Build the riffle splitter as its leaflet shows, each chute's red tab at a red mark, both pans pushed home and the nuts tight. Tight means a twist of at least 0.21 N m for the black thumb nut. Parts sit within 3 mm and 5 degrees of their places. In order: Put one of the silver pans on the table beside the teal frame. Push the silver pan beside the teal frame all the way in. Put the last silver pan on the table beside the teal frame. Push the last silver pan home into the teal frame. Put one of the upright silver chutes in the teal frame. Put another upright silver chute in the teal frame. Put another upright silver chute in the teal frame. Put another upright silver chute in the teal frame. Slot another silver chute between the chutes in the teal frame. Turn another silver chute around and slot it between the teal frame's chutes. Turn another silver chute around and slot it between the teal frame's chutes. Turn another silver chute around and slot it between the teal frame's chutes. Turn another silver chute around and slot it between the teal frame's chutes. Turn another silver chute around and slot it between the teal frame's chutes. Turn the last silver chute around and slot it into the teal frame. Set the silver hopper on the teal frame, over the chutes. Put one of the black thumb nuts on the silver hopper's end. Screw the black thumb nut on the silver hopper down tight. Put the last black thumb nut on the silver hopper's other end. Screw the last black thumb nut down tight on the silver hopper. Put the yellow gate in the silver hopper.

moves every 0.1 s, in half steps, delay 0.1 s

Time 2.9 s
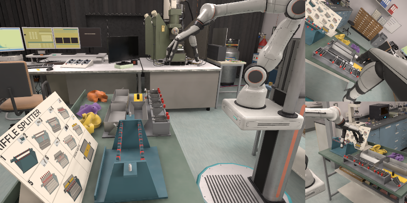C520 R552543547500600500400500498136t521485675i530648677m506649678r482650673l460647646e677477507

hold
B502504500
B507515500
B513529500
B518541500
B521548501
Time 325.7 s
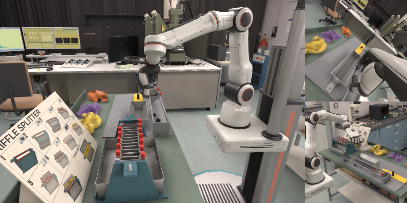C520 R495582489501600501481500598013t525542655i525591657m509561605r486557593l469556584e601491491

R519498566502538499500
R519500566502536499500
R520500568502538499500
R521500565502538499500
R521498565502538499500
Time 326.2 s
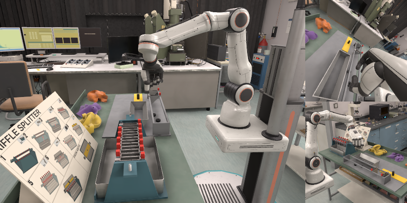C520 R501582507501600500516500599013t525542655i525591657m509561605r486557593l469556584e598491493

R520500563502536499500
R519500566502536499500
R519500566501536497500
R520500563502536499500
R519502562502536499500
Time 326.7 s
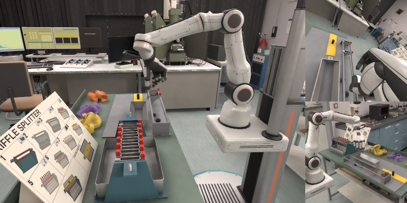C520 R506582525501600500550500587013t525542655i525591657m509561605r486557593l469556584e594493497

R519502559502538499500
R517504556500538500500
R517506551500536500500
R518508553502536499500
R519512559502536499500
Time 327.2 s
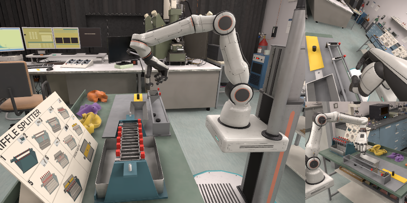C520 R511583540501600499577500564013t525542655i525591657m509561605r486557593l469556584e588495502

R522518567500534500500
R525526575500536500500
R523534573500536500500
R520542568502536499500
R519544559502536499500
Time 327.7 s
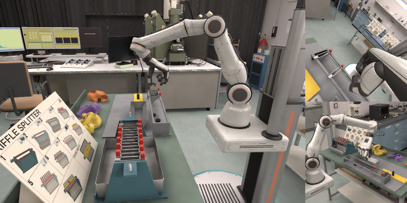C520 R516589558501600499594500534013t525542655i525591657m509561605r486557593l469556584e581498510

R517542548501532502500
R516538542501528502500
R510532527501518502500
R505526511
R505514504502500499500
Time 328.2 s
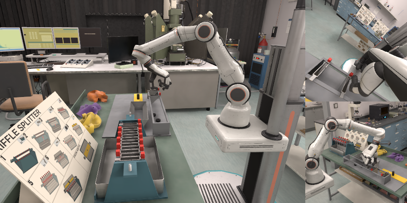C520 R520601571500600499600500507013t525542655i525591657m509561605r486557593l469556584e575504520

R503504501
R502498499501500502500
hold
hold
hold
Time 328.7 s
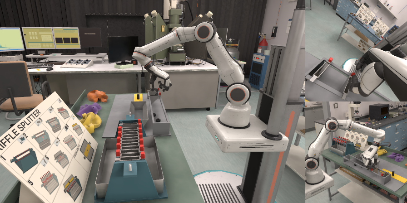C520 R520603572500600500600500506013t525542655i525591657m509561605r486557593l469556584e574504520

hold
R501498497
R502500496
hold
R502498499
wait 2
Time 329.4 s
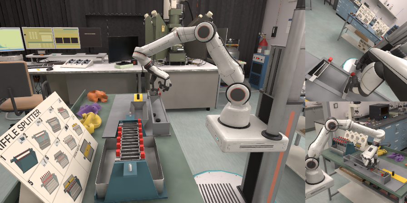C520 R520603571500600500600500506013t525542655i525591657m509561605r486557593l469556584e574504520

R502512499
R500526500499498498500
R501530502
R501524502500496500500
R503514501
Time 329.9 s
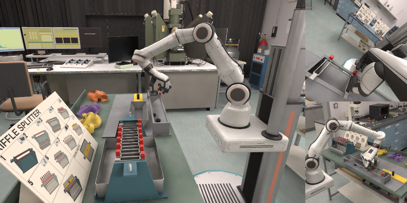C520 R520608571501600499600499507013t525542655i525591657m509561605r486557593l469556584e572506521

hold
hold
Ri500497500
Rt499503500i500495500
Rt500503500i501495500
Rt500504500i501494500
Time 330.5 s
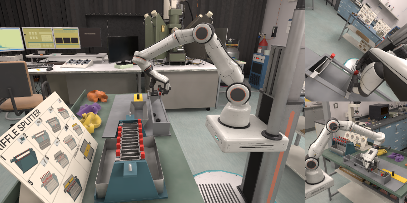C520 R520609572501600499600499509011t524543655i525589657m509561605r486557593l469556584e572506521

Rt500503500i500494499
Rt500503500i500494499
Rt500503500i500495500
Rt500503500i501495500
Rt501500500i500499499
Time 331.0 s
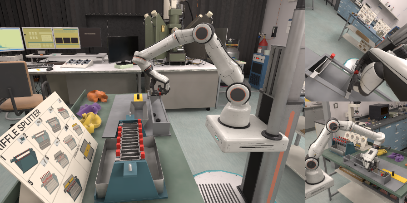C520 R520609572501600499600499509002t524548654i526581657m509561605r486557593l469556584e572506521

Rt501503498i501496497m500500498r500501498l501500498
Rt501506497i501494496m500500495r500500496l501501496
Rt500507497i501493496r500500496
Rt500508497i501493497m500500495r500500496l501501496
Rm500500496r500500496l501501497
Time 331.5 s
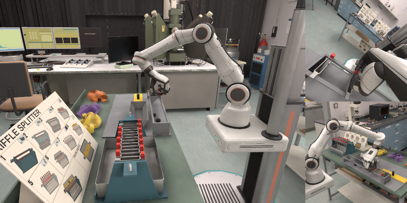C520 R520610572501600499600499509000t525550653i526578655m509561601r486557590l470557581e572506521

Rt501508498i501493497m500500496r500501496l500501497
Ri501492497m500500496r500501496l500501497
Rm500500496r500501496l500501497
R502496499t501508497m500500496r500501496l500501497
R502482499m500501496l500501497
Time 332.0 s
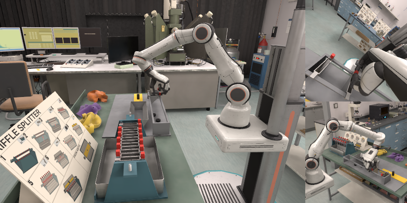C520 R520609572501600499600499509000t524550654i526578656m509562594r486558583l470558576e572506521

R502462499r499502498
R502438499m500502498
R502422499
R498420489500492500500m500501499r500502499
R495422477502484499500
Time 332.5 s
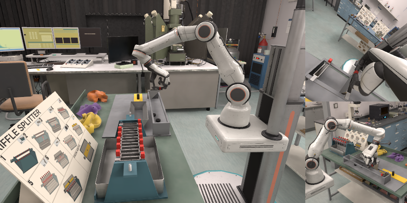C520 R520597571501600499600499509000t525550654i526578657m509564589r486560580l469560573e575503519

R489428462502474499500
R486436452502466499500
R485438448503464501500
R486440445503464501500
R482446440503464501500
